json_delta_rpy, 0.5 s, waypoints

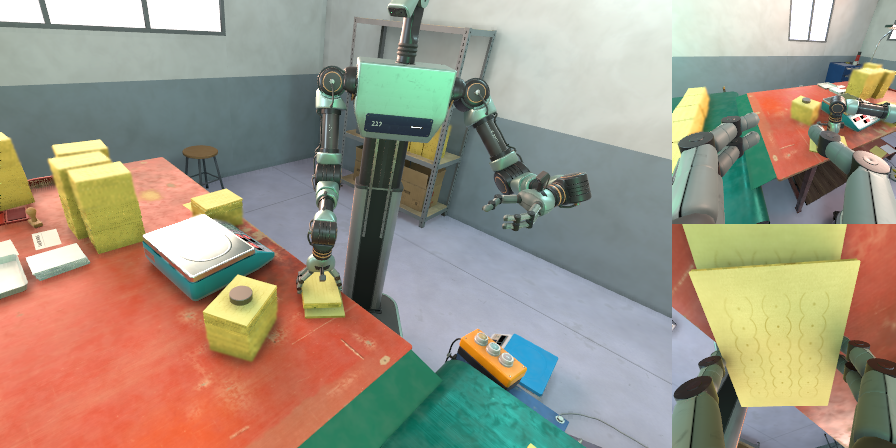R 440 -224 810, -14 -2 -99, 18 -98 -1, 117, tips 0 -72 147, 12 62 147, -12 62 147. L 575 210 1200, 35 -91 -24, -93 -36 0, 54, tips 0 36 146, 12 -35 146, -12 -35 147. Camera 1373 -211 1591, -87 2 -50, -2 100 9

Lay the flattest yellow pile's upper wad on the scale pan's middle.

{"right": {"position": {"x": 0.2, "y": 0.4, "z": 49.1}, "rotation": {"roll": -0.1, "pitch": 0.0, "yaw": 0.0}, "grip": 0.79, "thumb": {"thumb_x": 0.0, "thumb_y": 7.8, "thumb_z": 2.6}, "index": {"index_x": 0.0, "index_y": -7.4, "index_z": 1.1}, "middle": {"middle_x": 0.0, "middle_y": -6.5, "middle_z": 1.0}}, "left": {"position": {"x": 0.0, "y": 0.0, "z": 0.1}, "grip": 0.42, "thumb": {"thumb_x": 0.0, "thumb_y": -0.2, "thumb_z": 0.0}, "index": {"index_x": 0.0, "index_y": -0.1, "index_z": 0.0}, "middle": {"middle_x": 0.0, "middle_y": -0.1, "middle_z": 0.0}}}
